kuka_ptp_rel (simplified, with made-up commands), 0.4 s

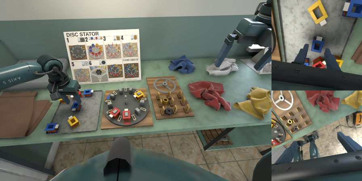R joints -15 124 22 107 -57 85 -140, 390 -366 298, 0 0 -100, -25 -97 -1, 110. L joints 81 49 -92 93 -97 81 38, 494 252 63, 1 -1 -100, 11 99 -1, 45. Torso joints 379. Base. Camera 109 -8 507, 69 -7 -72, -11 -99 0

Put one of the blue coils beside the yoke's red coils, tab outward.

L: PTP_REL {A1 -0.18, A2 0.10, A3 -0.05, A4 -0.37, A5 -0.06, A6 -0.23, A7 -0.45}
